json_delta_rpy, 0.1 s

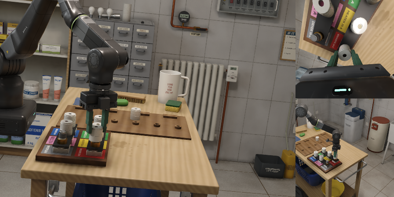R 454 -451 954, 0 0 -100, 86 51 0, 40. Base. Camera 502 -1957 1447, 7 97 -24, 99 -4 10

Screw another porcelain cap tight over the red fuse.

{"arm": {"position": {"x": 0.0, "y": 0.0, "z": -2.1}, "grip": 0.28}}
